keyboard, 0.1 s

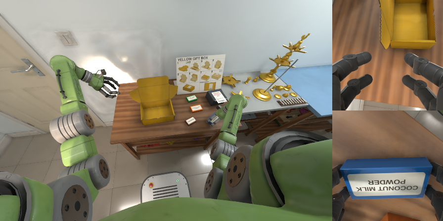R 365 724 430, -14 98 16, -75 0 -66, 108, tips 18 -63 147, 18 60 146, -18 61 147, -18 -63 146. L -313 495 499, 55 80 21, 22 11 -97, 44, tips 19 30 146, 18 -30 147, -18 -30 147, -18 30 147. Base. Head -8 55. Camera 1522, 0 82 57, 100 0 0

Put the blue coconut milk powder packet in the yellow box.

R> x17 thumb 0 5 1 index 0 -11 1 middle 0 -12 1 ring 0 12 1
